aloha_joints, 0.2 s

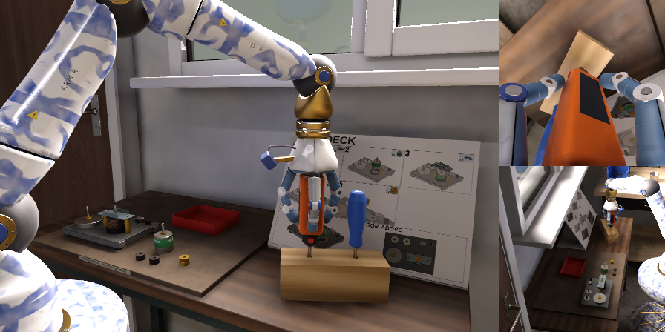R joints -1 27 -21 90 10 65 -69, 532 -118 144, 0 -1 -100, 67 74 -1, 49, tips 0 -32 146, 29 17 147, -28 16 147. Torso joints 373. Base. Camera 45 -561 377, 60 77 -20, 79 -62 -1
[-0.026, 0.473, -0.366, 1.562, 0.171, 1.142, -1.209, 0.35, 0.000, -0.032, 0.146, 0.029, 0.017, 0.147, -0.028, 0.016, 0.147, 0.373, 0.000, 0.000, 0.000]

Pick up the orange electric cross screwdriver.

[-0.026, 0.473, -0.366, 1.562, 0.171, 1.142, -1.209, 0.22, 0.000, -0.027, 0.146, 0.029, 0.016, 0.146, -0.024, 0.014, 0.147, 0.373, 0.000, 0.000, 0.000]
